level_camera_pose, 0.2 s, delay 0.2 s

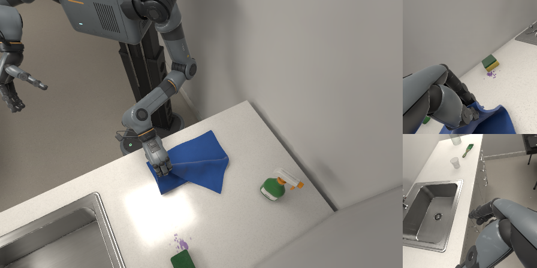R -517 627 465, 57 65 -51, -82 41 -40, 96, tips 17 -13 122, 29 106 124, 6 107 125, -18 107 121. L -125 867 313, 18 95 -27, -51 33 80, 0, tips 16 -36 124, 24 -51 125, 6 -51 126, -13 -48 121. Camera 1890, 2 88 48, 100 -3 0
R371657366557565449418541460096t500500500i500500500m500500500r500500500 L469717328518595473449533580000t500500500i500500500m500500500r500500500

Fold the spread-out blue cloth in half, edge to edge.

L469717329t507462481i498524488m500513492
